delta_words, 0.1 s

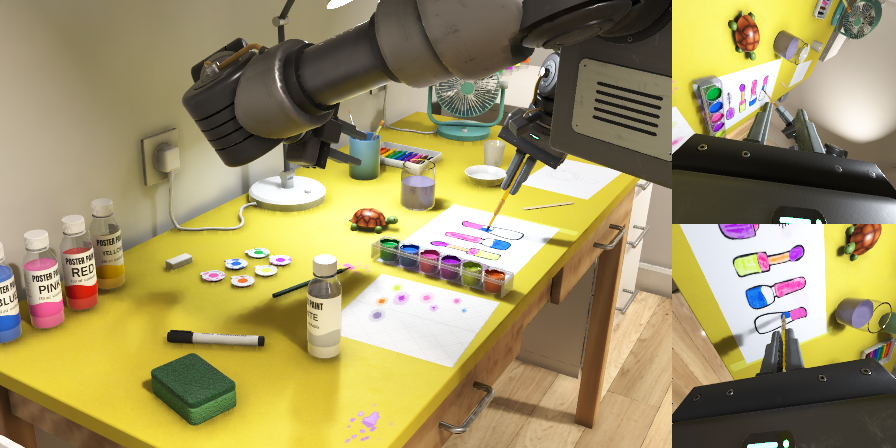R 308 496 1329, -30 93 19, -80 -36 48, 6. L 35 413 1269, 70 47 54, 21 -86 47, 33. Camera 591, 0 40 92, 100 -1 0

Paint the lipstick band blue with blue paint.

R right 1 down 1 near 1 tipaway 0 close 5 L right 0
